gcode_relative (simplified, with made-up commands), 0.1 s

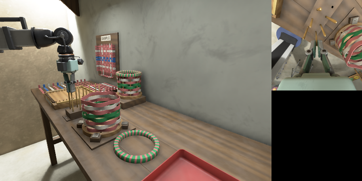R 563 -225 150, 0 0 -100, 58 -81 0, 4. Base. Camera 364 -893 327, 65 71 -28, 74 -67 0

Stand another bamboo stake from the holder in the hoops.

G91 G1 X0.0 Y0.1 Z4.5 A0.0 B0.0 C0.0 S0.0
